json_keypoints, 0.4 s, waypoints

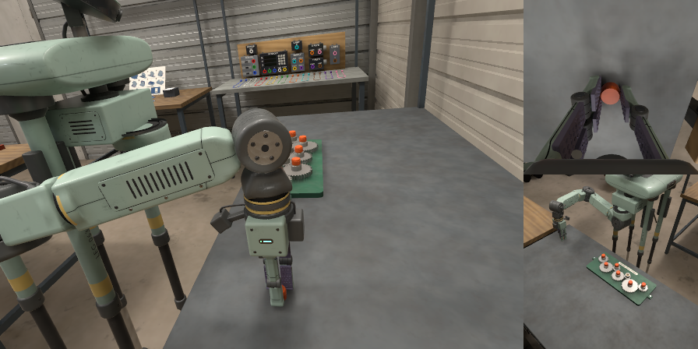R 564 -273 22, 0 0 -100, 0 -100 0, 23. Base. Camera 639 -640 387, -19 89 -41, 98 16 -11
{"arm": {"points": [564.2, -272.7, 142.3, 564.1, -251.0, 22.3, 564.2, -294.2, 22.3]}, "base": [0.0, 0.0, 0.000]}

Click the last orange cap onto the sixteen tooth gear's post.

{"arm": {"points": [563.5, -247.6, 202.0, 563.6, -230.5, 82.0, 563.6, -264.6, 82.0]}, "base": [0.1, 0.0, 0.000]}
